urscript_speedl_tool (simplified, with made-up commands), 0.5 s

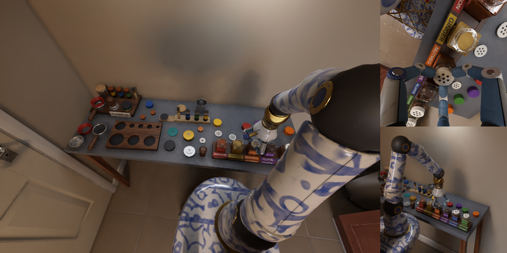R 292 602 333, 0 100 -2, 12 2 99, 33, tips 0 -25 131, 22 12 131, -21 11 131. Base. Camera 1519, 0 81 58, 100 0 0

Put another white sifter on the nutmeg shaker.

speedl(in_tool([0.002, -0.001, 0.004, 0.00, 0.00, 0.00]), a=5)
rq_move(183)
set_thumb([0.000, -0.014, 0.004])
set_index([0.017, 0.010, 0.006])
set_middle([-0.017, 0.012, 0.005])
set_base([0.000, 0.000, 0.000])
